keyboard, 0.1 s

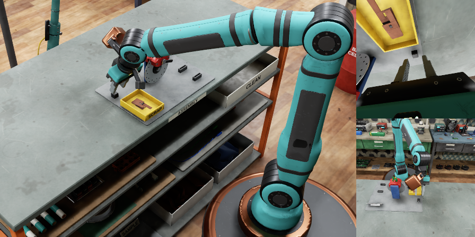R -160 1007 1266, -30 91 28, -67 0 -74, 34. Camera 1071, 3 67 74, 100 -4 0

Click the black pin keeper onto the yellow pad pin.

> a1 f1
